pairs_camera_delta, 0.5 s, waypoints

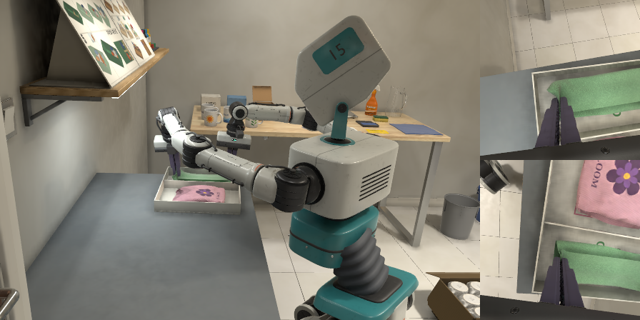R -45 56 1618, -15 92 35, -99 -12 -10, 3. L -247 48 1601, 2 78 62, 100 -4 1, 4. Base. Camera 632, 5 -94 -33

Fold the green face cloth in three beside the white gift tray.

R: position x=-1 y=+19 z=+5 rotation rx=-0.5 ry=-0.5 rz=+1.4 grip=+1 | L: position x=-3 y=+17 z=+4 rotation rx=-1.0 ry=+0.5 rz=-0.4 grip=-1 | base forward=+0 left=+0 turn_left=+0.0
